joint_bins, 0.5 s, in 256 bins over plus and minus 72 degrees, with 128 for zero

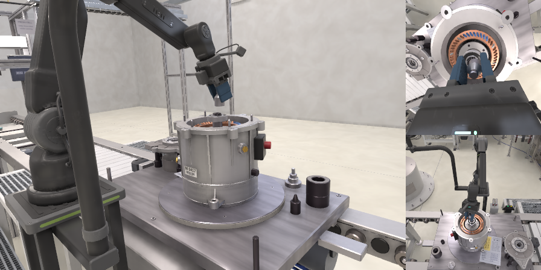R joints 0 10 108 -10 42 -156, 449 -65 301, 35 -11 -93, -31 -95 0, 29. Camera -174 -612 376, 68 70 -23, 70 -71 -6

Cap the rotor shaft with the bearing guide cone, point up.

126 129 131 125 124 131 0
